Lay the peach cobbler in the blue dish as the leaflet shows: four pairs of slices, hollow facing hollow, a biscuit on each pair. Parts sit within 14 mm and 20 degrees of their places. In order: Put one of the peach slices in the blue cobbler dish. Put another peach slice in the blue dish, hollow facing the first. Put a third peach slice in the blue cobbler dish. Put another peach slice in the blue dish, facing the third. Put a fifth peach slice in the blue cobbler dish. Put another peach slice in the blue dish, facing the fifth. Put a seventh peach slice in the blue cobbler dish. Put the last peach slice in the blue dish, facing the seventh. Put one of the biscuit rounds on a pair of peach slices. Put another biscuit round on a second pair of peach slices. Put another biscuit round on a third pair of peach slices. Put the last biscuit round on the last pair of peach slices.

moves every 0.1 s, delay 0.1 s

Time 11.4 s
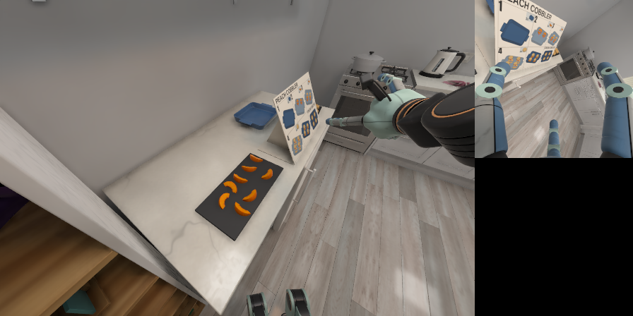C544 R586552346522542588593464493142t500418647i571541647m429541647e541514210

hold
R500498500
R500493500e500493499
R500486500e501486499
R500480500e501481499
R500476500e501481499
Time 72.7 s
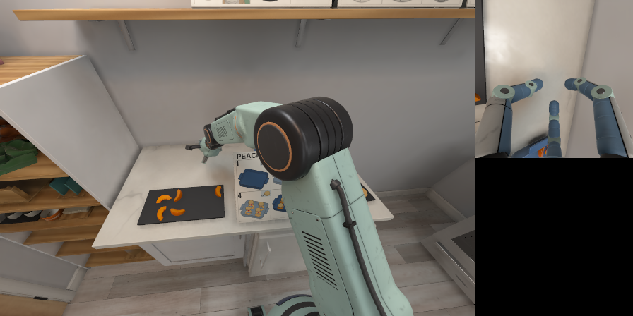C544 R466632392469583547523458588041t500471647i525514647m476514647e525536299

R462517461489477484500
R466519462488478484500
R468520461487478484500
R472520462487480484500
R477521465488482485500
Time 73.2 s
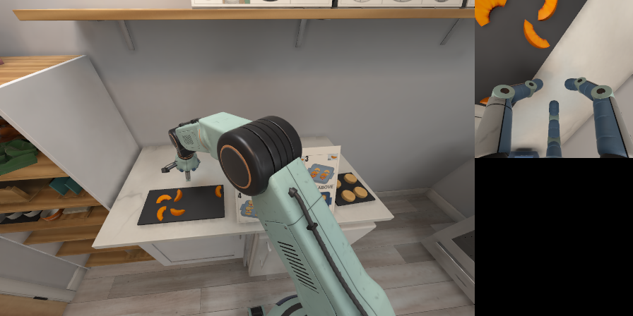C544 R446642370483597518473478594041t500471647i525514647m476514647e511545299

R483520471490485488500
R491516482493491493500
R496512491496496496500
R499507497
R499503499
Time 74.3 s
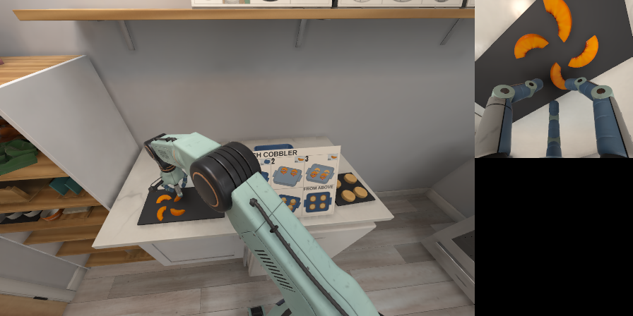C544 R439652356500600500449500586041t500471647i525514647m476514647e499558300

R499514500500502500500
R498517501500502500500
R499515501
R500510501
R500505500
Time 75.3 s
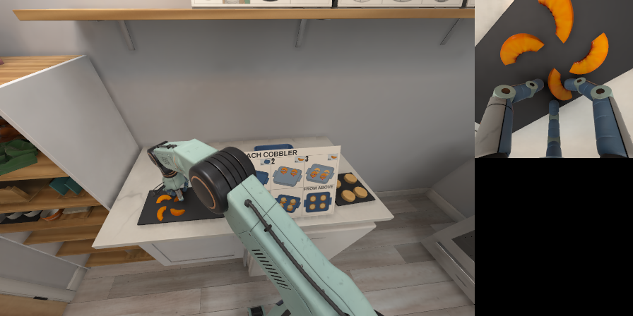C544 R438660356500600500451500587036t500474647i523514647m477513647e498563302

Rt500505500i496497500m504498500
Rt500505500i496497500m504498500
Rt500501500i498499500m501500500
Rt500502499i497498499m503498499
Rt500501500i499500500m501500500
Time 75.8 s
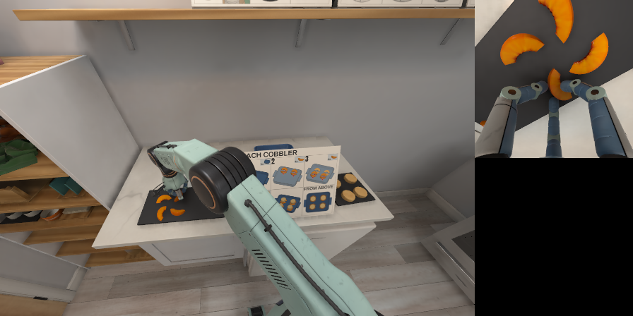C544 R438660356500600500451500587025t500480647i518510647m482510647e498563302

Rt500503499i497499499m503498499
Ri498499499
hold
hold
R503500501500506500500
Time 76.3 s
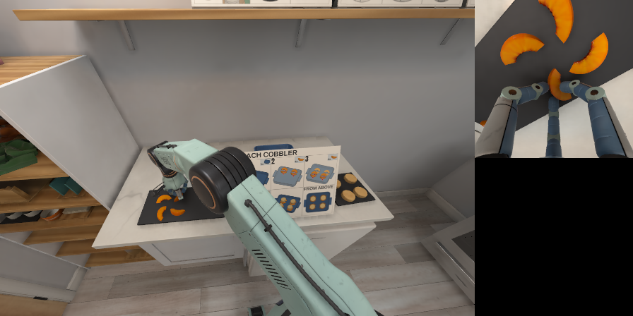C544 R438660356500600500451500587021t500482646i517510646m484509646e498563302

R507500503500512500500
R511501505500517500500
R514501506500521500500
R518500507500525500500
R520501507499528500500
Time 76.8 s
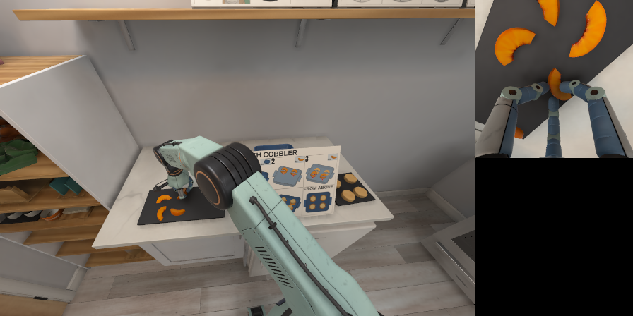C544 R444660358500600500479500598020t500482646i517510646m484509646e500561302

R522500509499531501500
R522500509500531501500
R521501509500531500500
R521500509500532500500
R521500510500532500500
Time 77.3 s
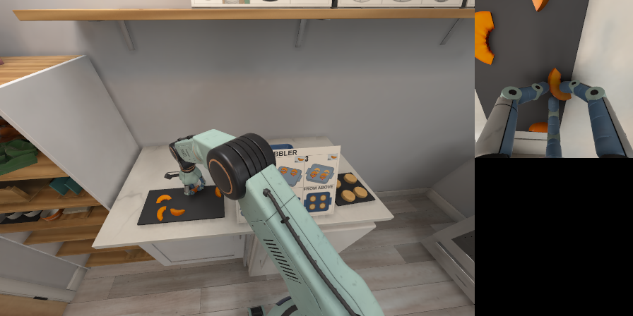C544 R455660363499600500537500593020t500482646i517509646m485508646e506556305

R521501510499531500500
R518501508499526500500
R514500507500522499500
R510500505500515499500
R506501503500508500500
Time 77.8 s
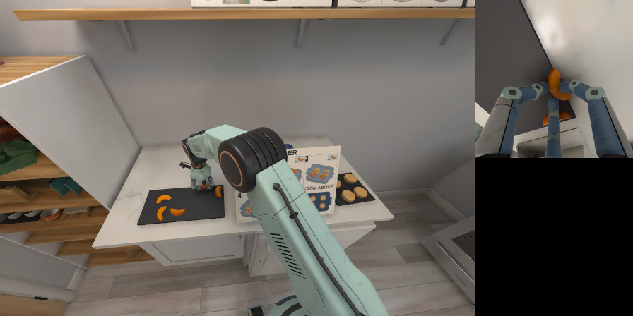C544 R465660368500600500577500564020t500482646i516509646m484508646e511554307

R502501501500504500500
R501500500
hold
hold
hold
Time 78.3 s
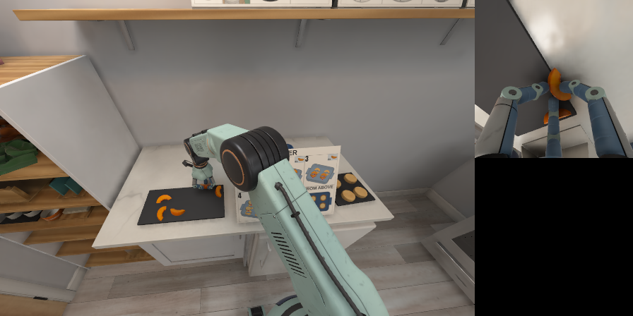C544 R466660368500600500580500560020t500482646i516509646m484508646e512554307

Rt500499500
R500501500499501500500t500496500i502501500m497502500
R500501503491501499500t500493501i505503501m494504501
R500502505483502498500t500493501i506504501m493504501
R500504506479503498500
R500505504480502499500t500505500i497498500m504498500
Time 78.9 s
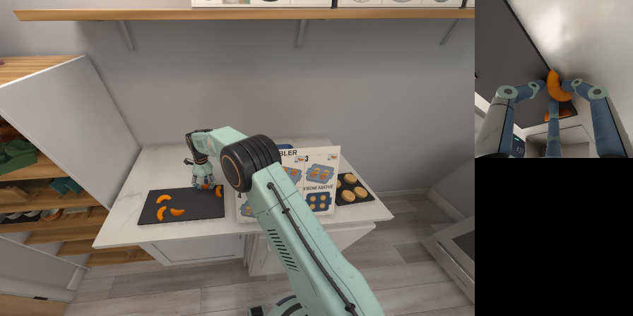C544 R466661369502599483582508557033t500475647i521512646m479512647e511562312

R500504501487501500500t500505500i496498500m505498500
Rt500505500i496498500m505498500
R501501499499500500500t500504500i496498500m504498500
Rt500501499i498499499m501499499
R500501500t500503499i496497499m503498499
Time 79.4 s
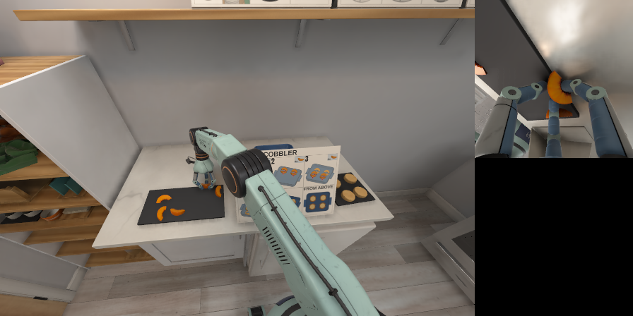C544 R466661369502595468583516554025t500480647i519511647m483510647e510577319

R499500500i496497498m504498499
R499498500
R500495499
R500491499
R500489498
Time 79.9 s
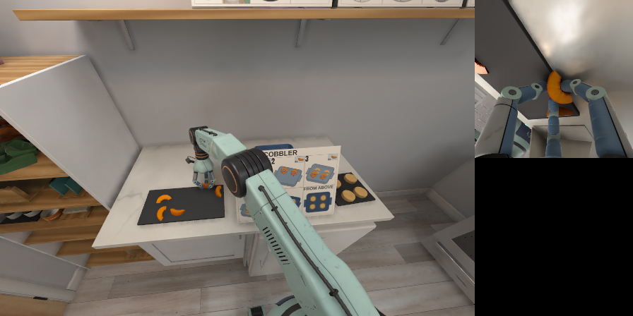C544 R466660369502595468583516554024t500481647i519511647m483509647e510577318

R501488495
R501488493
R501491493
R501494494
R500497497
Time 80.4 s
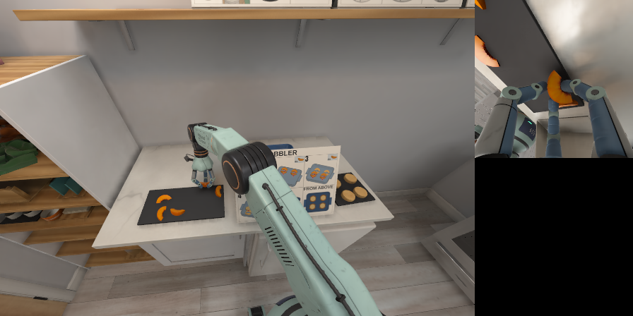C544 R467654366502595468583516554024t500481647i519510647m483509647e511570316

hold
R500500500
hold
hold
R502497504502501501500
R504493508505501503500
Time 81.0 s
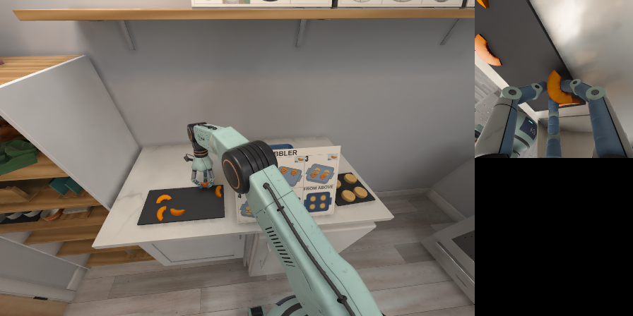C544 R467654365502595468583516553024t500481647i519510647m483509647e511569316

R508488516511502506500
R512485524516503508500
R518482530521504509500
R522481533524504510500
R527479534526504510500
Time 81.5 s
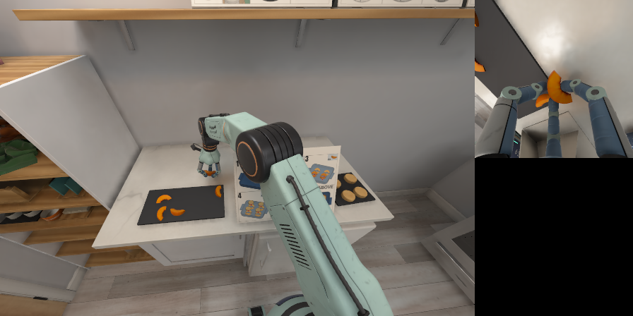C544 R473647379488599496584513553024t500481647i519510647m483509647e519554311

R531479535526504508500
R534480537526503506500
R536482538525503504500
R539484540525503502500
R542486541523503501500
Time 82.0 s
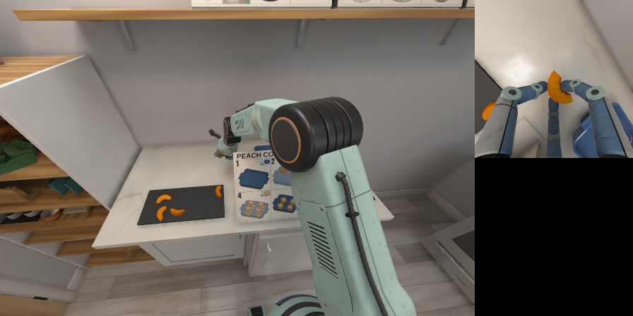C544 R490636400476587542586499551024t500481647i519510647m483509647e533538304

R545491540519503498500
R550495540517503496500
R553498536512502494500
R558501531507502492500
R560504523501502491500
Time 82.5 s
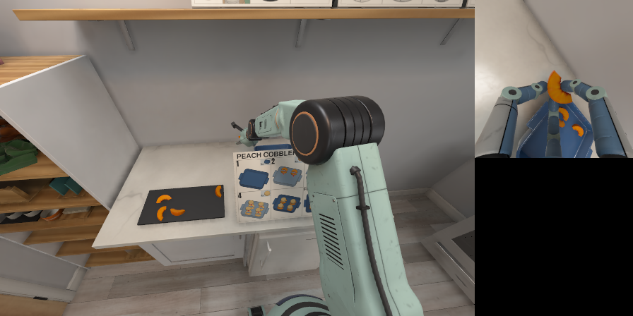C544 R517631422483572567587479544024t500481647i519510647m483509647e542538307

R563507516495501491500
R563510511489500491500
R560514508485500491500
R555516505482499492500
R548516503480498495500
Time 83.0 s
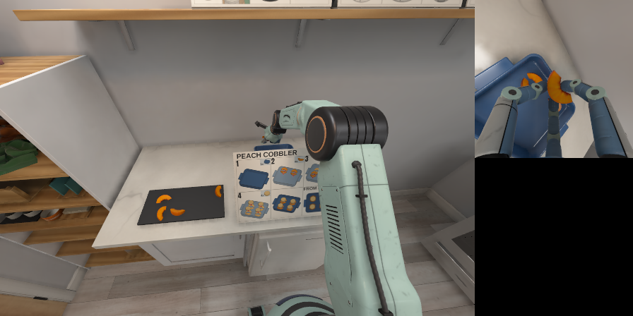C544 R550637429496585553583473549024t500481647i519510647m483509647e553545315

R542517499479498497500
R538519495479498497500
R531520491481498498500
R525520489484499499500
R515516492490499500500
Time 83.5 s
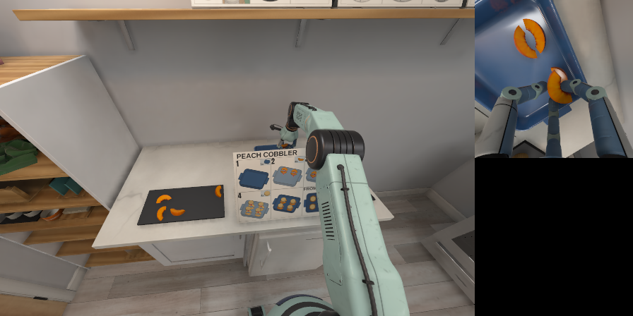C544 R571648425499598519580489560024t500481647i519510647m483509647e563566327

R507512495494500500500
R502507498
R501504499
hold
hold
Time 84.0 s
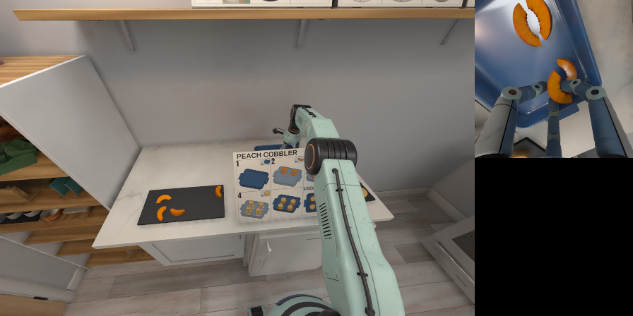C544 R574652423499599511579494560024t500481647i519510647m483509647e566576331

hold
R500502500
R500505500
R501511500
R501514501
R500516501
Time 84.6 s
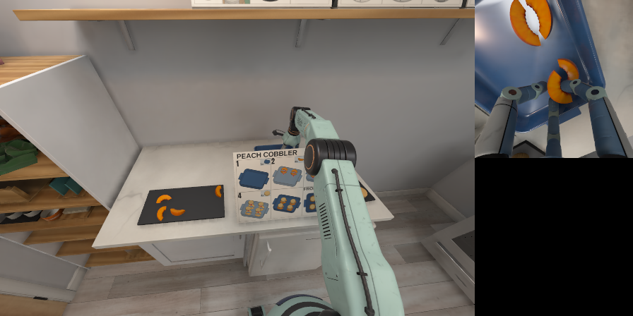C544 R575656423499599511580494560024t500481647i519510647m483509647e566576331

R500516501
R500512500
R500507500
Rt500501499i498499499m501500499
Rt500497500i501501500m497502500
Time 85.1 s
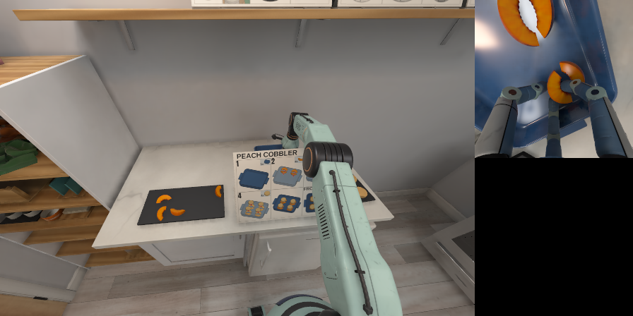C544 R574662423499599511580494560024t500481647i519510647m483509647e566580332

Rt500494500i503502500m495503500
Rt500494500m495503500
Rt500495500
hold
Rt500498500
hold
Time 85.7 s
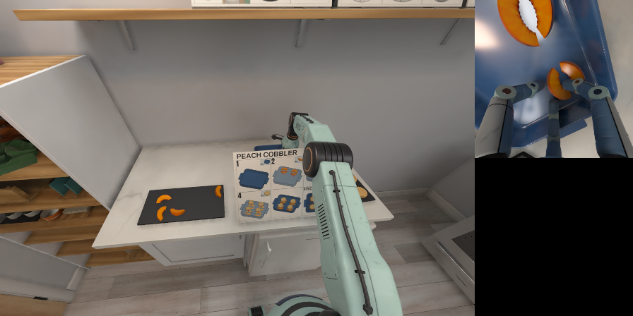C544 R574662423499599511580494560035t500474646i522512647m478512647e566580332

hold
R499494500t500500501
R497487501501500500500t500497501i503502500m498502500
R490478503505501500500t500498500
R481472506509502500500
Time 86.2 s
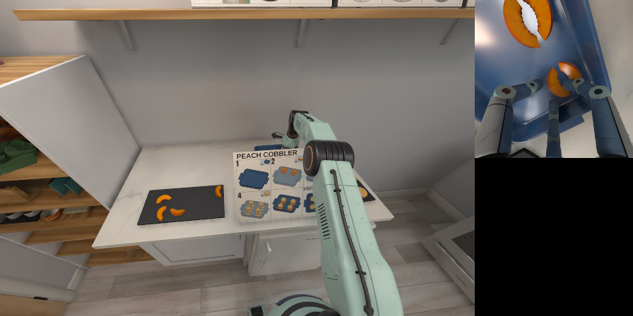C544 R573658424499599513580493560038t500472647i523513647m477513647e565578331

R469469506513502500500
R461470504515503501500
R455471499516503502500t500501500
R452473495517503504500
R449474492516502505500
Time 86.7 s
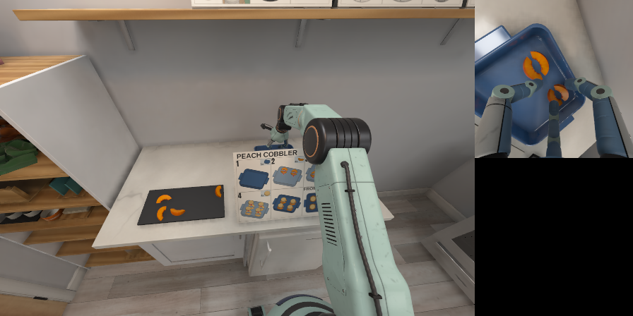C544 R554642426499592538583480552041t500472647i525514647m476514647e557555322

R447476489515501506500
R445478487513501508500
R445480486511501509500
R443482485508500510500
R441485483506499510500
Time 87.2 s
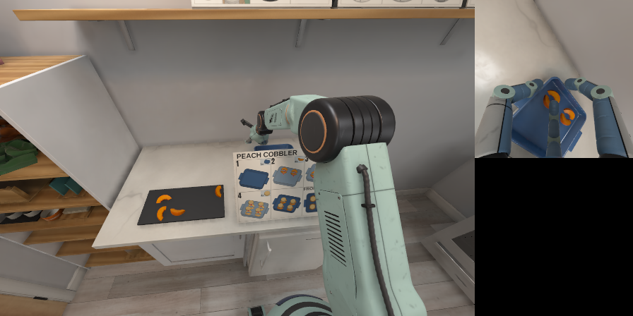C544 R524629420488579560587479544040t500472647i525514647m476514647e546538308

R443487481504499509500
R444489478502499509500
R445493474499499509500
R446495470497499509500
R448498464495498508500
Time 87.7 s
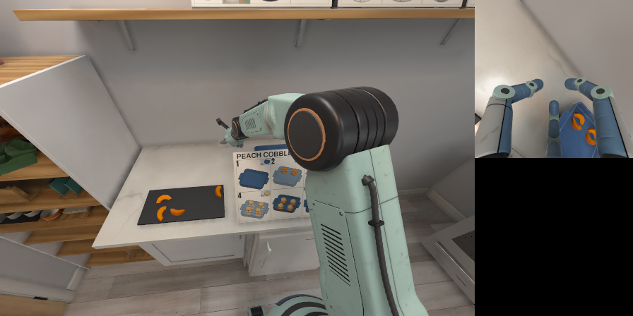C544 R492623408475573563589493545040t500472647i525514647m476514647e537532299

R452501461493498507500
R455504458490499505500
R458507456489499503500
R460511453487499501500
R462514451486499499500
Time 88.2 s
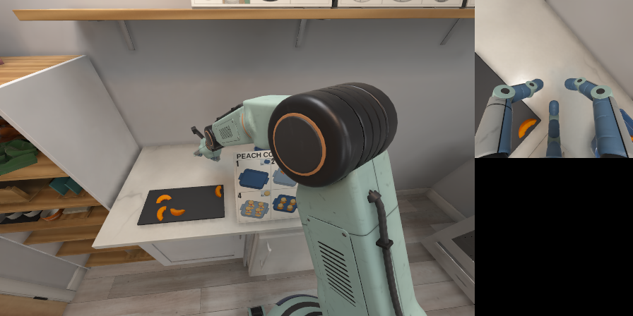C544 R467625384467580550589508546040t500472647i525514647m476514647e530529291

R465517452485499497500
R467520452484499495500
R470522452483499493500
R471524452482500490500
R474525453483500488500
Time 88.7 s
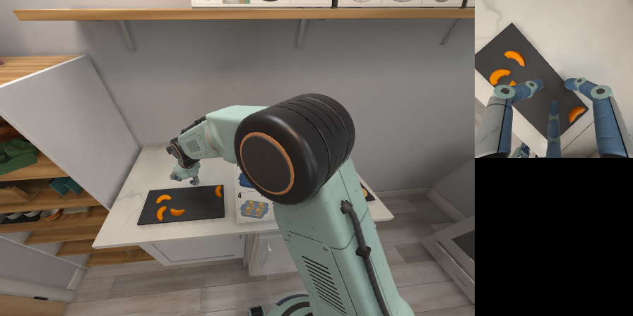C544 R450636357475593525589512543040t500472647i525514647m476514647e520531288

R477527454484500486500
R482525460487500487500
R487523467490500489500
R493518479493500493500
R497513491496500496500
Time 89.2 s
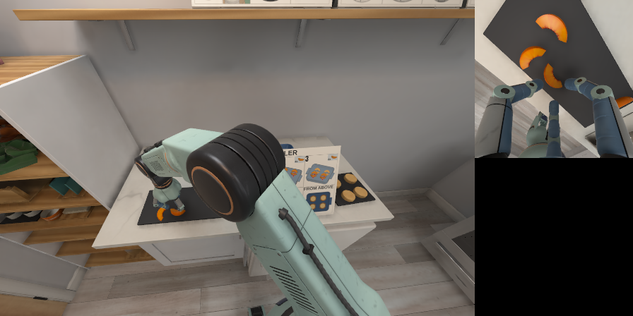C544 R441649335497600502591501541040t500472647i525514647m476514647e505542288

R499507497
R499504499
hold
R500500500
hold
hold
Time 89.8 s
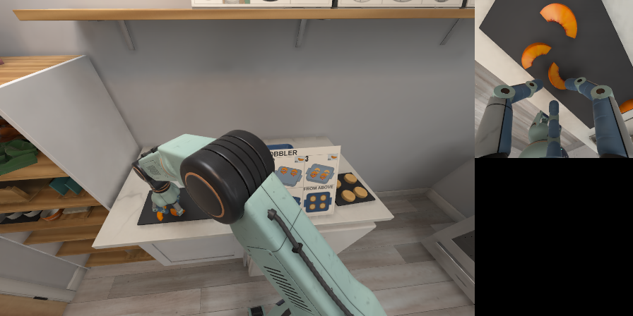C544 R440652333500600500591500541040t500472647i525514647m476514647e502545289

R500503500500501500500
R500508499
R499514499500501500500
R499518500500501500500
R500516500
R500510500500501500500
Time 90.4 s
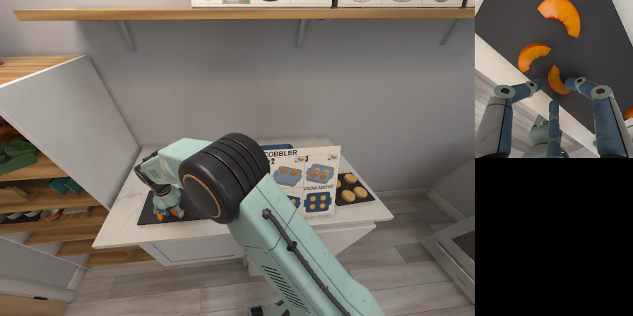C544 R440657333500600500592500539040t500472647i525514647m476514647e500547290

R500505500
hold
hold
Rt500505500i495497500m504497500
hold
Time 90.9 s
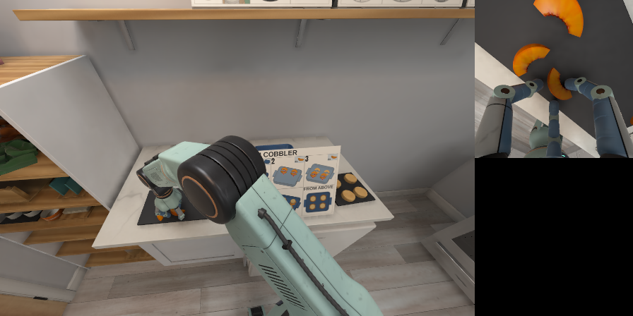C544 R440660333500600500592500539040t500472647i525514647m476514647e499549291

Rt500505500i495497500m504497500
Rt500505500i495497500m505497500
Rt500501500i498499499m502499499
Rt500502499i496498498m503498498
Ri497498499m502499499
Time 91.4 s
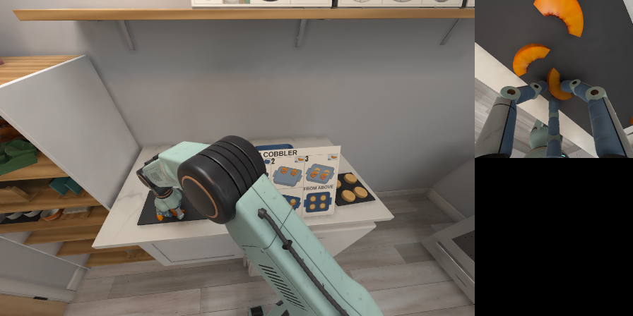C544 R440660333500600500592500539025t500479647i518510646m482510646e499548291

Rt500502500m502499500
Rt500502500i498499500m502499500
hold
hold
R502500502500503500500
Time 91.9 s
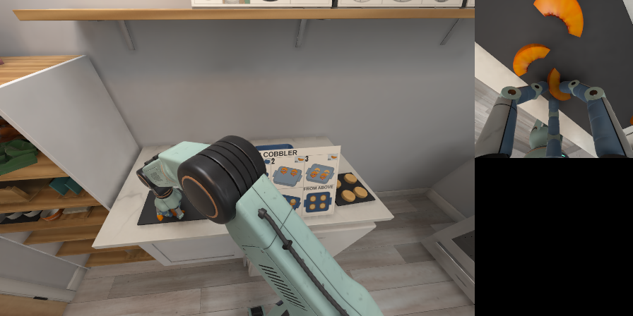C544 R440660333500600500592500539021t500481646i516509646m484509646e499548291

R505500505500506500500
R509500511500503500500
R513501517500498500500
R517501522500495500500
R520500525500494500500
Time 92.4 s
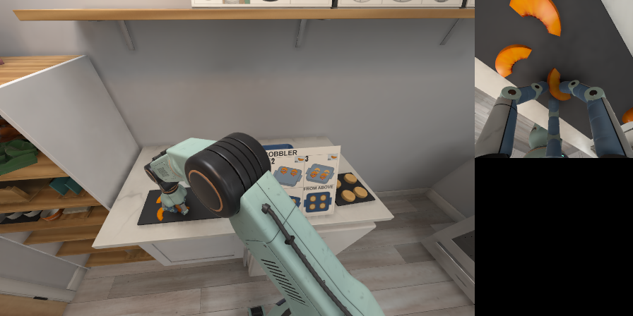C544 R444660339500600500593500537021t500481646i516509646m484509646e501548293

R521500527500493499500
R521501527500493499500
R520501527501493500500
R521500527501493500500
R522500528500494500500
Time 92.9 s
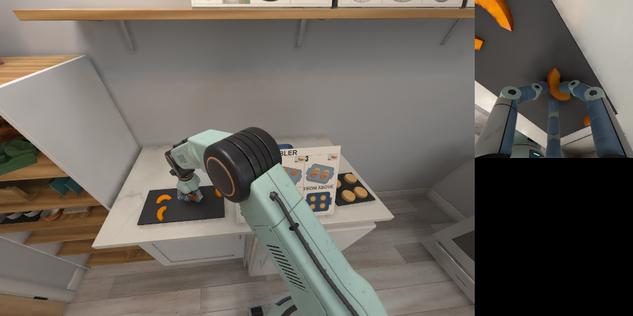C544 R456660354500600500587500549021t500481646i516509646m484509646e507550300

R520500527500494500500
R518500523500494500500
R515500519500495500500
R510501513
R505500508501498499500
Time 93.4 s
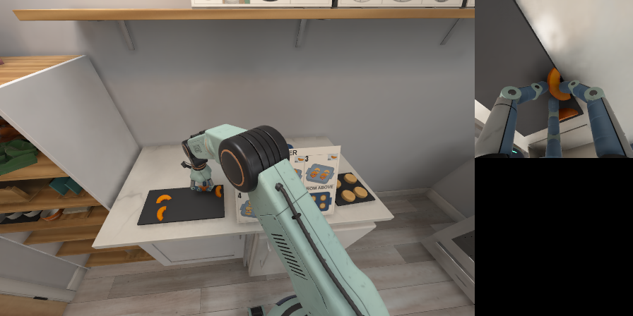C544 R465660366500600499582501557021t500481646i516509646m484509646e512553306

R502500503
R501500501
hold
hold
hold
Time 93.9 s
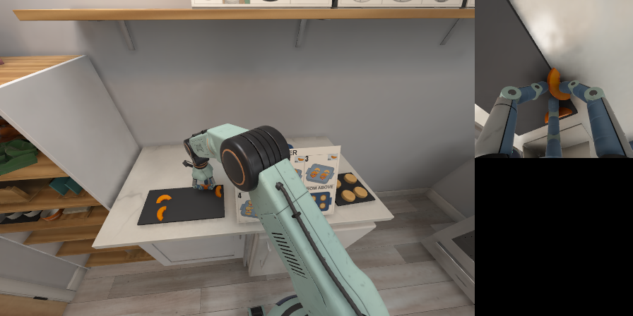C544 R467660367500600500581500558021t500481646i516509646m484509646e512553307

R500500501
hold
R500500501t500499500i501500500m499501500
Rt500495500i504502500m496503501
Rt500493500i507504500m493504501
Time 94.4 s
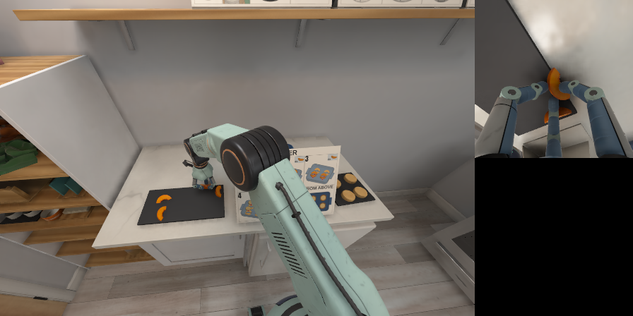C544 R467660368500600500581499558022t500480646i516509646m484509646e512554307

hold
hold
R500500501498500500500
R500501503491501499500
R500503505483502499500
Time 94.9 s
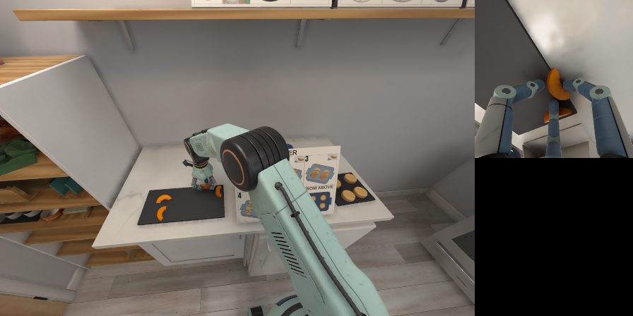C544 R466660368501600497581501558036t500474646i522513646m477513647e512554308

R500505506479503499500
R500505504479502499500t500505500i496498500m505498500
R500503501487501500500t500509500i492495500
Rt500504501i497498501m505498500
R500500500499500500500t500504500i496498500m504497500
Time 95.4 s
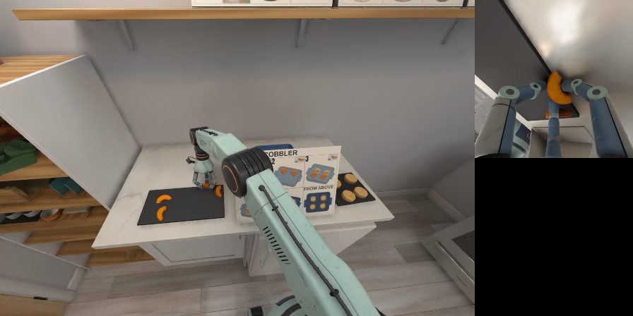C544 R466661369502595468583516553027t500480646i519511647m481511647e510576318

R500501500t500502499i497498499m503498499
Rt500503498i496497498m503498498
R500500500t500503499i496497498m504498498
R500498500
R500495500m503499499
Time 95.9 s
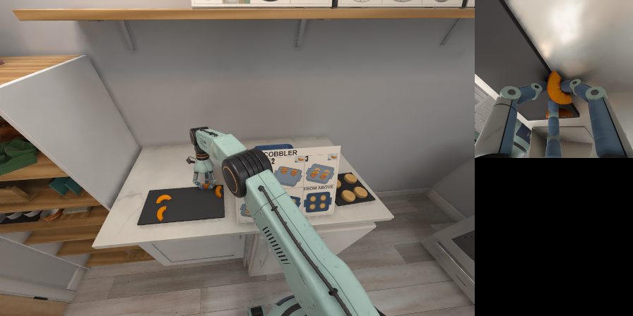C544 R466661369502595468583517553024t500480646i518510647m482510646e510577318

R500491499
R501488497
R501488495
R501489493
R500492493
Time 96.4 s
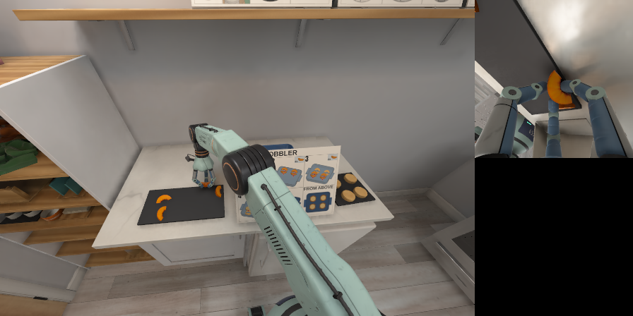C544 R467656367502595468583516553024t500481647i518510647m482510646e511573317

R500493494
hold
hold
hold
R501496502501500501500
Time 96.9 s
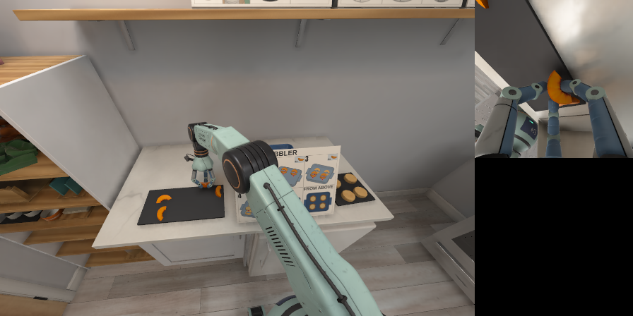C544 R467654365502595468583516553024t500481647i518510647m482510646e511569316

R502492506504501502500
R504488514510502505500
R506484523515502508500
R510480530521503510500
R513479535525503511500
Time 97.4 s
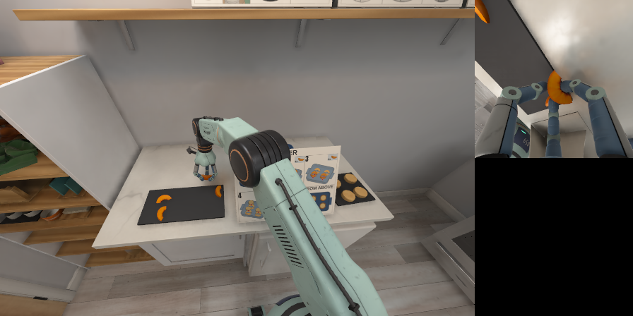C544 R469648374492598485583515553024t500481647i518510647m482510646e516560313

R517477536526503510500
R521476537527503509500
R523478536527502508500
R527480536527502506500
R532482538526502504500
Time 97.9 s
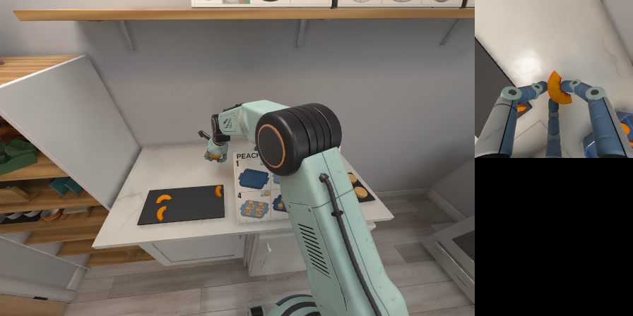C544 R478636395475591533584504554024t500481647i518510647m482510646e528541305

R537485537525502502500
R544490535521502498500
R550494530515501495500
R556500521505500492500
R560505511496500489500
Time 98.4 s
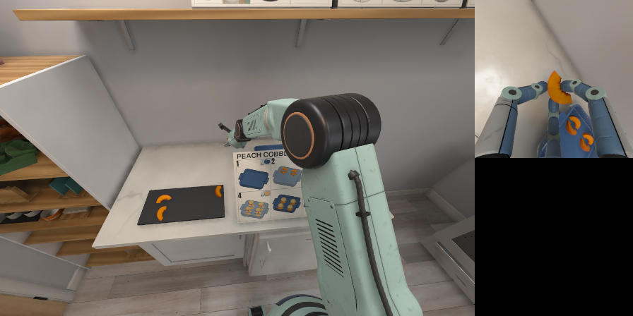C544 R502629414477574563585483550024t500481647i518510647m482510646e538536304

R559511501487499488500
R554515494481499489500
R548518490478499490500
R543521486476499491500
R540523483474499493500
